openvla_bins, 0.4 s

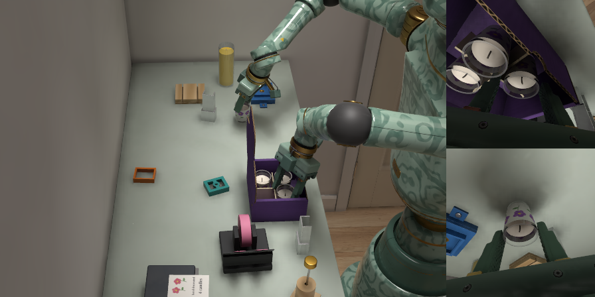R 62 -140 1858, -29 59 75, -55 54 -64, 48. L 164 113 1566, -28 85 46, 61 52 -60, 57. Base. Camera 1170, 0 -76 -65

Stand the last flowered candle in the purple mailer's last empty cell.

128 128 128 128 128 128 97 128 128 128 128 128 128 121 128 128 128
